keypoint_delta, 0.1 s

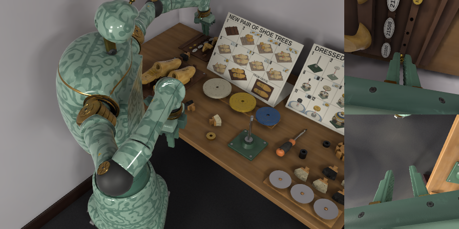R -46 863 750, -1 100 -1, 34 1 94, 30. L 128 1077 1723, 9 99 7, -71 1 70, 8. Base. Camera 1982, -4 71 71, 100 6 0

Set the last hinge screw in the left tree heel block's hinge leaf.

R498500497501501501501500501 L499497497505500497494501508 B488472500
